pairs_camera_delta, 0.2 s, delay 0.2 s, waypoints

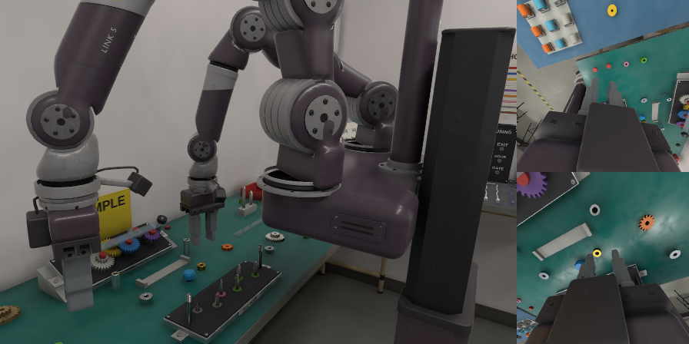R -133 158 904, -3 97 25, 73 -15 66, 33. L -229 155 477, -3 97 24, -52 -23 82, 20. Base. Camera 450, 4 -97 -24

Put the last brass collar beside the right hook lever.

R: position x=-9 y=+18 z=-10 rotation rx=-0.6 ry=-0.2 rz=+0.4 grip=+1 | L: position x=+0 y=+0 z=+1 rotation rx=-0.1 ry=+0.7 rz=+0.0 | base forward=+0 left=+0 turn_left=+0.0
